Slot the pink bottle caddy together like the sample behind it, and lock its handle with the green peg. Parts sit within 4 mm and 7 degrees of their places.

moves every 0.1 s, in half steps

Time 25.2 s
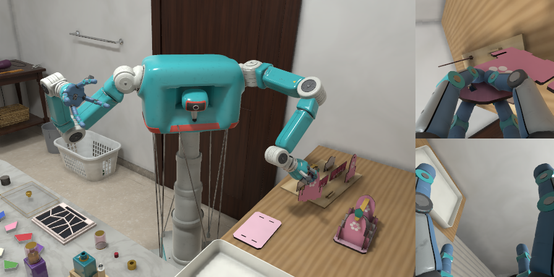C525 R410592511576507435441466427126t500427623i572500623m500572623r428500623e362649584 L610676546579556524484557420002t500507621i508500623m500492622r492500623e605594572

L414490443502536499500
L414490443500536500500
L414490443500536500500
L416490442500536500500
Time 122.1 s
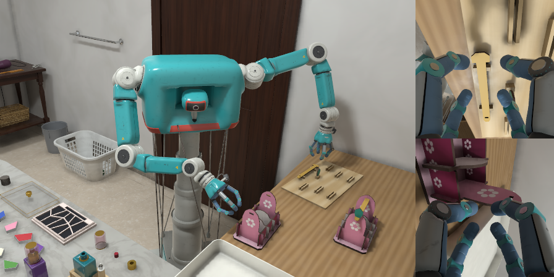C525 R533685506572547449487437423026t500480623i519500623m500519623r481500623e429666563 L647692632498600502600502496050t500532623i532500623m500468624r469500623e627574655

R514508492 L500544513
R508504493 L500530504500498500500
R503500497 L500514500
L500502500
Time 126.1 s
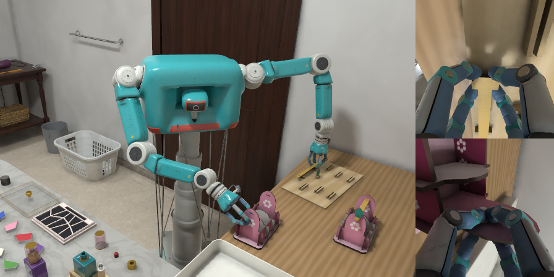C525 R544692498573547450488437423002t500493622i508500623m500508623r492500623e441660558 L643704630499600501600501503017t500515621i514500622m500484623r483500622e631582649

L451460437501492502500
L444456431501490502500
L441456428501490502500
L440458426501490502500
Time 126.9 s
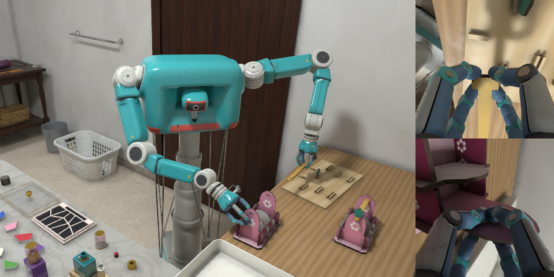C525 R544692498573547450488437423002t500493622i508500623m500508623r492500623e441660558 L619688598498600502599502516017t500515621i514500622m500484623r483500622e631579643

L456480446
L465484453500496500500
R500500500 L469488458
L469490458
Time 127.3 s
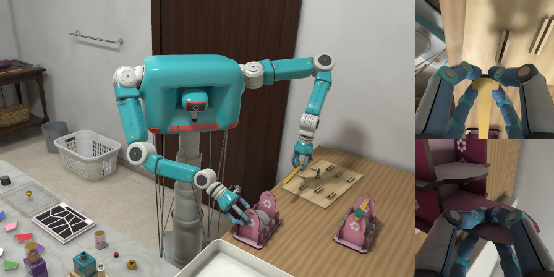C525 R544692498573547450488437423002t500493622i508500623m500508623r492500623e441660558 L610685587497600502598502519017t500515621i514500622m500484623r483500622e633582636

L470490460498498501500
L472490459
L470492460
L470492460501498502500i460499463r540499465
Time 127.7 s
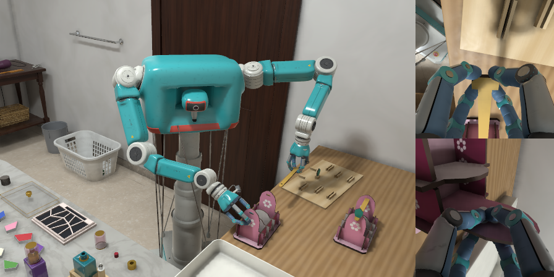C525 R544692498573547450488437423002t500493622i508500623m500508623r492500623e441660558 L604684578497600501598503520017t500515621i514500622m500484623r483500622e633585628

Rt500527476r539500456 L470492460i460499463r540499465
L471494462i460499463r540499465
L472496459i460499463r540499465
L472496459i460499463r540499465e493506453
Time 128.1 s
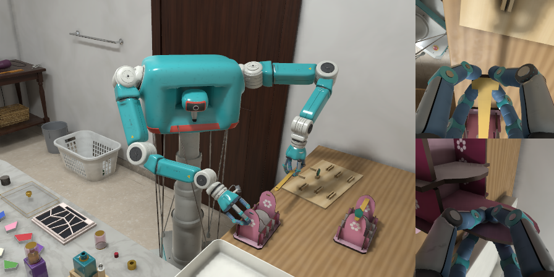C525 R544692498573547450488437423002t500493622i508500623m500508623r492500623e441660558 L597683569496600501598503521017t500515621i514500622m500484623r483500622e632588619

Re498496494 L477496468i460499463r540499465
L483498477i460499463r540498465
L489500489i460498463r540498465
Li460498463r540498465
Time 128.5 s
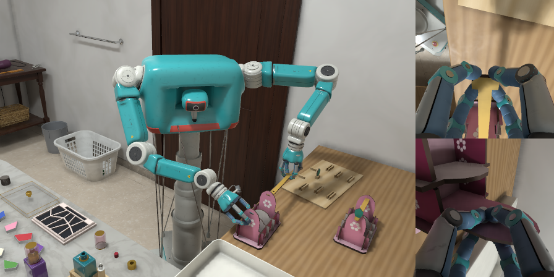C525 R544692498573547450488437423002t500493622i508500623m500508623r492500623e441660557 L593683564496600502598503521017t500515621i514500622m500484623r483500622e631589612

Li460498463m500542460r540498464
Lt500472479i460498463r540498464
L499498503i460498463r540498464
L493498503497498499500i460498463r540498464
L486500503496496500500i460498463r540498465
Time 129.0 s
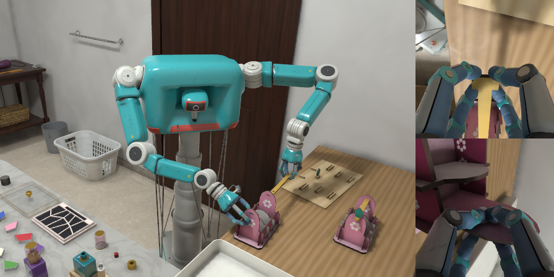C525 R544692498573547450488437423002t500493622i508500623m500508623r492500623e441660557 L592683564497600500597503522017t500515621i514500622m500484623r483500622e631589612

Rt500527477i461500457 L482500498i460498463r540498465
L485498493i460498463r540498465
L489498489i460498463r540498465
L491498488i460498463r540498465
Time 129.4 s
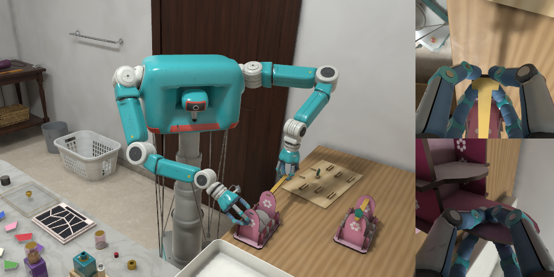C525 R544692498573547450488437423002t500493622i508500623m500508623r492500623e441660557 L589683562496600499597504523017t500515621i514500622m500484623r483500622e630591610

Li460498463r540498465
Li460498463r540498465
Li460498463r540498465
Li460498463r540498465
L497498499i460498463r540498465
L491498488i460498463r540498465
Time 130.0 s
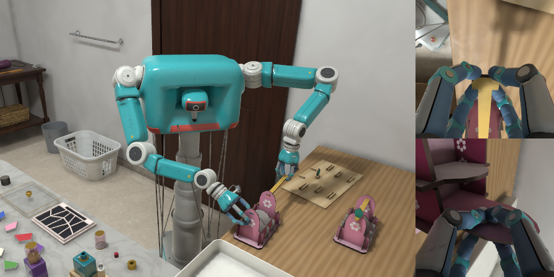C525 R544692498573547450488437423002t500493622i508500623m500508623r492500623e441660557 L589683561496600499597504523017t500515621i514500622m500484623r483500622e630591609

L485496476i460498463r540498465
L473496461i460498463r540498465e483506455
R498502501502500499500 L462496446i460498463r540498465
L457496437i460498463r540498465
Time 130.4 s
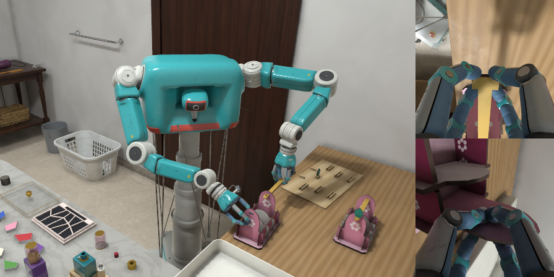C525 R544692498573547450487437423002t500493622i508500623m500508623r492500623e441660557 L583683552496600500597504523017t500515622i514500622m500484623r483500622e627592601

L456494435i460498463r540498465
R501502504 L456494435500502500500t500472479i460498463r540498465
Rt500526478i461501456r539501455 L458496439i460498463r540498465
L466496451500500500500i460498463r540498465
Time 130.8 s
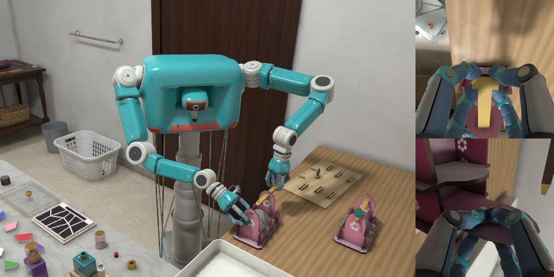C525 R544692498573547450487438423002t500493622i508500623m500508623r492500623e441660557 L574683540496600500598503522017t500515622i514500622m500484622r483500622e620596589

L477496466i460498463r540498465
L487498482i460498463r540498465
Li460498463r540498465
Li460498463r540498465
Li460498463r540497465
L497496499i460498463r540497465
